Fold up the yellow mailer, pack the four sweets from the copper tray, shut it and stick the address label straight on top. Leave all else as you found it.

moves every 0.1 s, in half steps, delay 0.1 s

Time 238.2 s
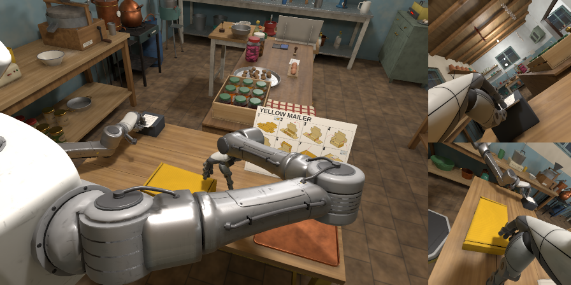C539 R514683414505599484426514565094t510496634i525607636m507606635r489607632e563598332 L422700522520574564478567429000t517460633i525444634m506443634r489445632e340661419

L499404448501500499500t499493498m500503499e453474500
L521416421506500497500t499494498i499505498m500501500r500501500e470488494
L547450402507502498500t499494498e499516480
L565474394510502498500t499493498i499506498m500503499e523536472
L571484391511502497500t498493498e534544469
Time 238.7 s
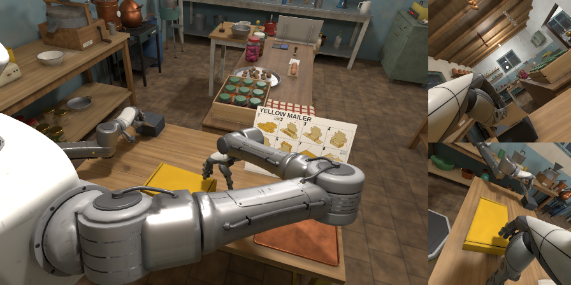C539 R514683414505599484426514565094t510496634i525607636m507606635r489607632e563598331 L428683503521572566479570431000t517458633i525446634m506444635r489449631e332659416

L572488390511504497500t498493498r500501500e541546467
L572488390510504495500t498492498e547544464
L571488388510502495500t498492497m500503499e552542464
L569488390510502498500t498492497e557540462
L571488391510504498500t498492497r500501500e559540462
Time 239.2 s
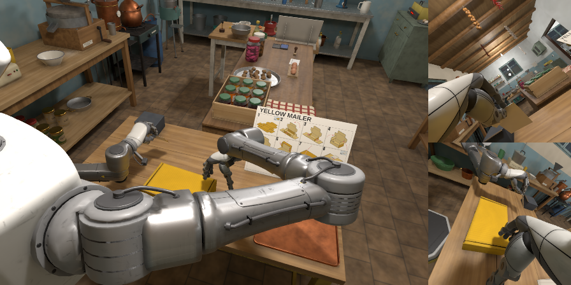C539 R514683414505599484426514565094t510496634i525607636m507606635r489607632e563598332 L448679473525564572480577439000t517458633i525446634m506444635r489449631e342671406

L571488391510504495500t498492497e564536461
L568488391510502495500t498492497e565532459
L568488391508504497500t497492497e568528459
L569490392508504497500t497492497e569526458
L564496396508504497500t497492498e568520456
